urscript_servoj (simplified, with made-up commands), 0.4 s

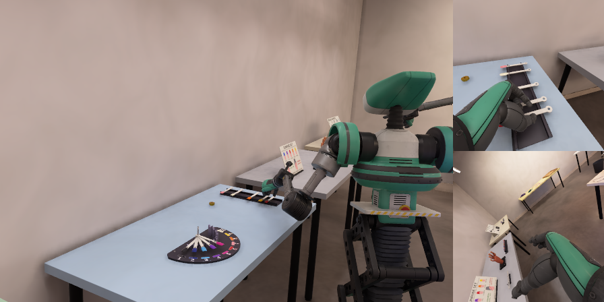R joints 10 137 33 141 -112 66 5, 478 -175 474, 85 40 -34, 38 -92 -12, 96, tips 15 -12 123, 21 106 124, 4 106 125, -13 107 122, -28 104 102. L joints -11 31 14 117 7 -57 83, 487 421 46, 53 -23 -82, -45 -89 -5, 6, tips 15 -31 125, 16 -62 126, 7 -43 74, -10 -40 66, -21 -39 60. Torso joints 221. Base. Camera -1498 676 677, 98 0 -20, 0 -100 4
right: servoj([0.1773, 2.3860, 0.5748, 2.4631, -1.9551, 1.1463, 0.0923])
right: rq_move(0)
right: set_thumb([0.015, -0.012, 0.123])
right: set_index([0.021, 0.106, 0.124])
right: set_middle([0.004, 0.106, 0.125])
right: set_ring([-0.013, 0.107, 0.122])
right: set_little([-0.028, 0.104, 0.102])
left: servoj([-0.1848, 0.5430, 0.2444, 2.0411, 0.1146, -0.9894, 1.4507])
left: rq_move(238)
left: set_thumb([0.015, -0.031, 0.125])
left: set_index([0.016, -0.062, 0.126])
left: set_middle([0.007, -0.043, 0.074])
left: set_ring([-0.010, -0.040, 0.066])
left: set_little([-0.021, -0.039, 0.060])
set_torso([0.221])
set_base([0.000, 0.000, 0.0000])

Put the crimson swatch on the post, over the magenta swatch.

left: servoj([-0.1832, 0.5279, 0.2366, 2.0263, 0.0927, -0.9772, 1.4581])
left: rq_move(239)
left: set_middle([0.006, -0.043, 0.074])
left: set_little([-0.022, -0.039, 0.059])
set_base([0.000, 0.000, 0.0003])
